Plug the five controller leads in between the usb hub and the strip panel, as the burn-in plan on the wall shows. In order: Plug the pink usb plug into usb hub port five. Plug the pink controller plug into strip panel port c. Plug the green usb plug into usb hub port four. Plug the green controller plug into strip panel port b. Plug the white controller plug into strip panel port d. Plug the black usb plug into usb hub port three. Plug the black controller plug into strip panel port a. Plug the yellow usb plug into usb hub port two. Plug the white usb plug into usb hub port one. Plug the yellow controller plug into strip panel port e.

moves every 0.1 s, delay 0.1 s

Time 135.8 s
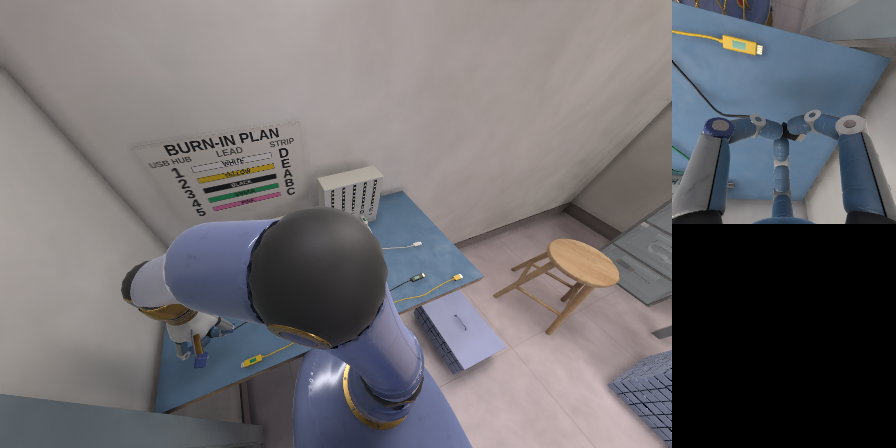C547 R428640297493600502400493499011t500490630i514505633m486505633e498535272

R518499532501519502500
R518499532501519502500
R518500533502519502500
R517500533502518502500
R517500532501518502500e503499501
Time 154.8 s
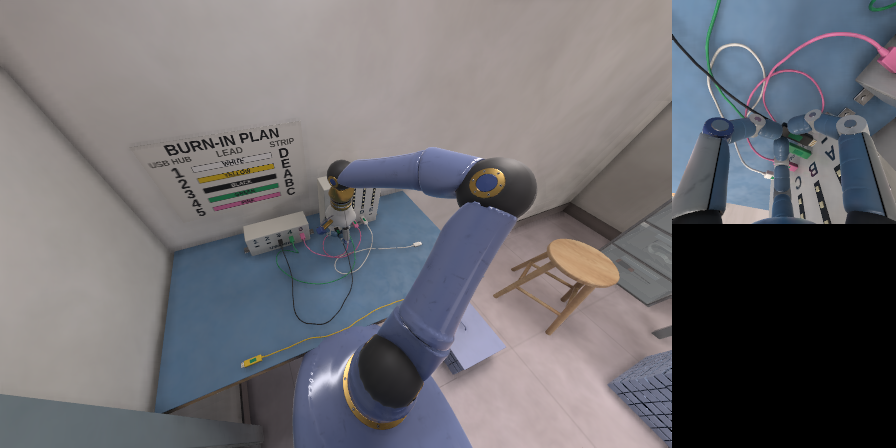C547 R504644375500600506462495592011t500489630i514505633m486504633e558553318

R498505505
Rt500501500
hold
R500500500501500500500
hold
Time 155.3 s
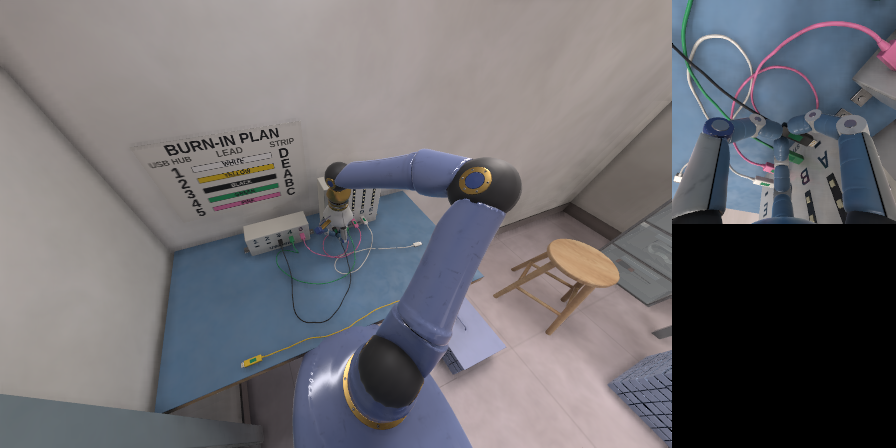C547 R504647377500600506463494593011t500489631i514505633m486504633e558554320

hold
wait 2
R500499500
R500498500t500501499
hold
hold
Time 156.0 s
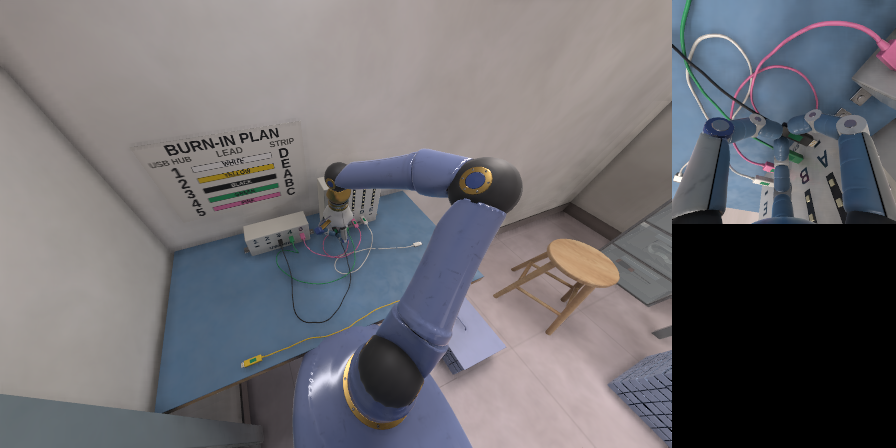C547 R504646377500600507462494592011t500489631i514505633m486504633e558553320

hold
R501504503
R502507505501500500500
R501506506501501499500
R499503506
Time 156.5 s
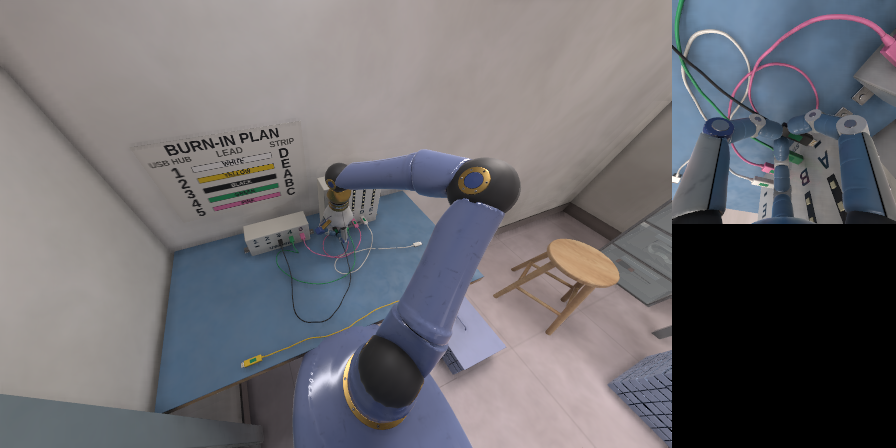C547 R504648378500600507463493592011t500489630i514505633m486504633e558554320

R499501506
R499500504501500500500
R499499502503500501500
R499499501505500503500
R499499501506500503500
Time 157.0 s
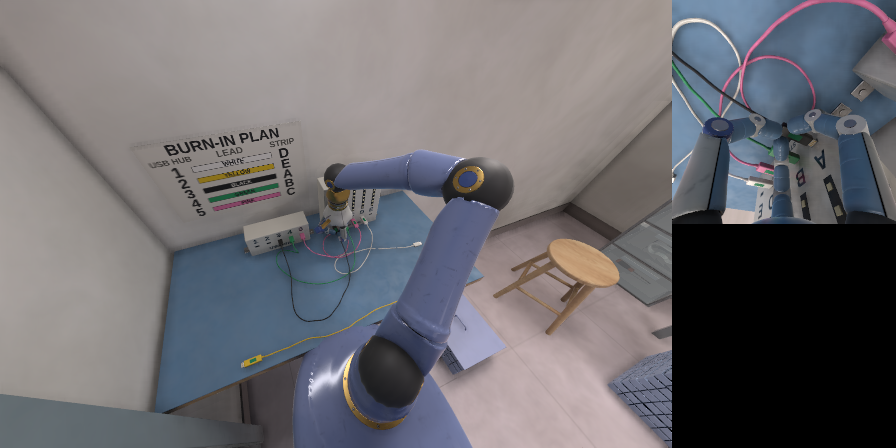C547 R504649380501600509463492593011t500489631i514505633m486504633e557555322

R499499502506500503500
R499498502505500502500
R499498502504500502500
R499498502503500502500
R499498503
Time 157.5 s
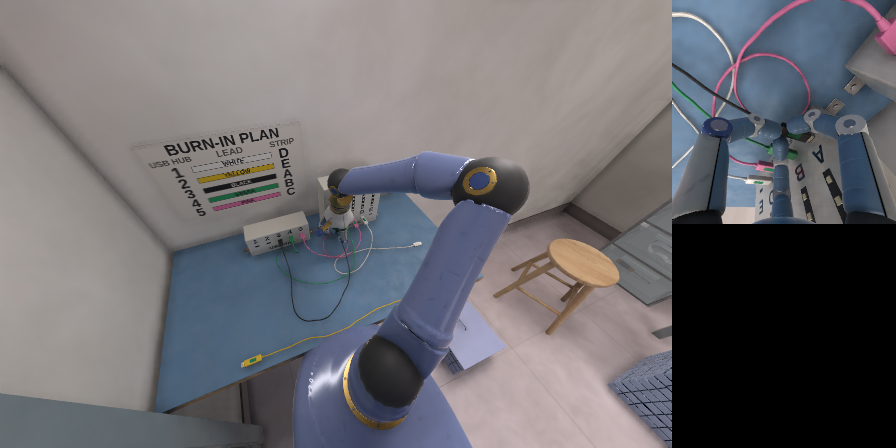C547 R503648381496598519464481591011t500488630i514504633m486503633e558552317

hold
hold
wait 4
R499499502501500500500
hold
hold
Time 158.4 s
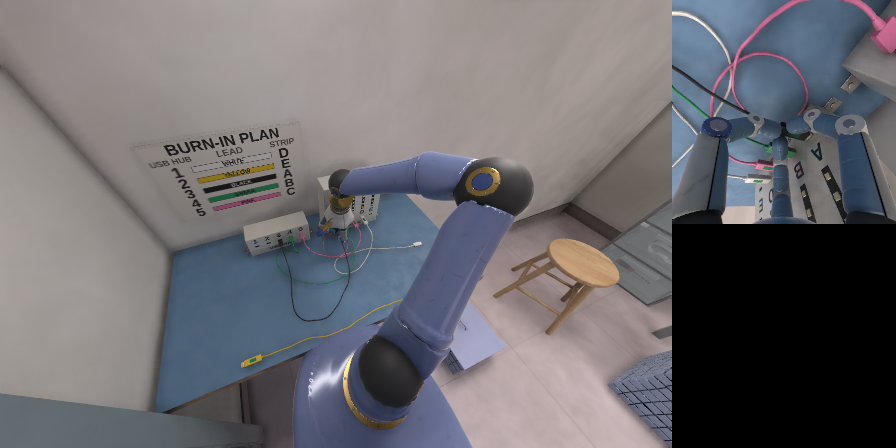C547 R503648381495598520464479591011t500488631i514504633m486503633e558551317

R499500502
hold
Rt500504498i490498494m511499494
R499500503501500501500t500507497i486496491m515497491
R498500505502500501500t500508496i484495490m516496489
R498500506
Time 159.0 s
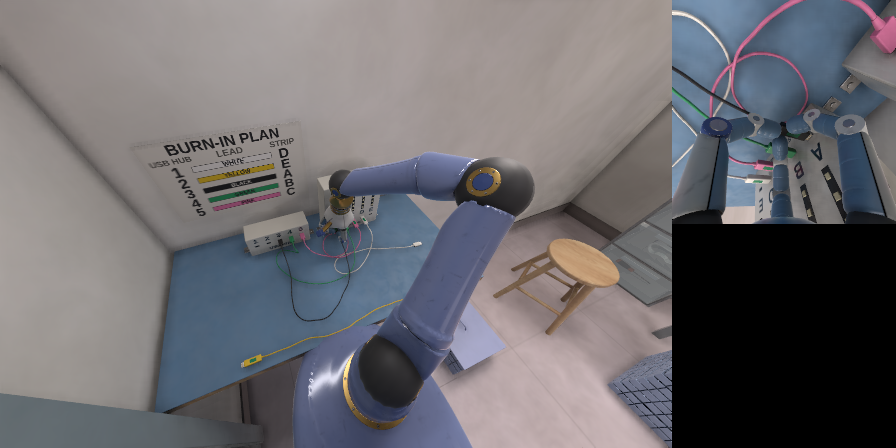C547 R503648381495598521465478591011t500487631i514503633m486503633e558551317

R497500506m516496489
R497499506502500501500i485497490m515497490
R497499507t500508496i486497491
Rt500507496m514498491
Ri487498492m513498492
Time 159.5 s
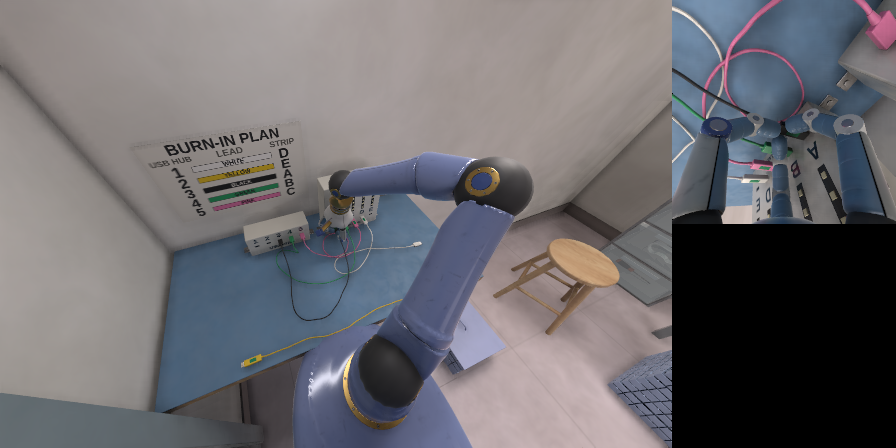C547 R503648383494597523465476591011t500487632i514503633m486502633e558551317

hold
Rt500506497i488498493
Ri489497493m511497493
R499499502t500503498i492499494m508499494
R501499498t500497500i500503498m500504498
R502497495t500491501i506507499m494507499
R503495492t500489502i507507500m493508500
R504491489i505507501m494507501
